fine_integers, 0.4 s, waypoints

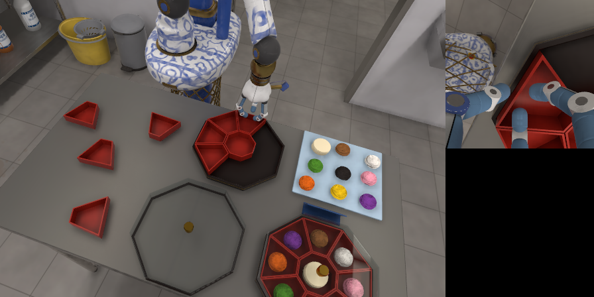R 281 369 47, 1 0 -100, 100 -4 1, 25, tips 0 -21 147, 18 10 146, -17 10 146. Base. Camera 929 418 757, -55 -11 -83, -30 95 7
28072,36852,4675,22586,21715,120,2452,0,-2060,14687,1767,1018,14647,-1712,991,14639,0,0,0

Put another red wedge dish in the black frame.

29267,34047,7114,22583,21708,110,2465,0,-2086,14719,1781,1000,14683,-1695,996,14579,-14,0,1
